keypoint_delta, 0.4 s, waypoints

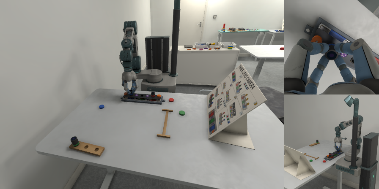R -119 496 890, -1 100 0, 89 0 -45, 24, tips 0 -22 157, 22 0 157, 0 22 157, -21 0 157. Base. Camera 568, -3 52 86, 100 7 0

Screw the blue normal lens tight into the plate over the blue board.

R500500499534500510467500492t500509496i486500493m500484493r514500493
